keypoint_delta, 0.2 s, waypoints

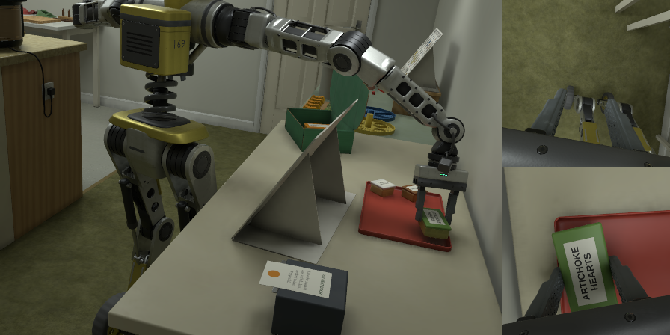R 482 495 1078, -3 97 -24, -100 0 10, 57. L -240 381 1874, 18 98 1, 83 -14 -54, 50. Base. Camera 542, 4 36 93, 100 -10 0

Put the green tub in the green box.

R500475500490500501510500499 L500500500 B500500500
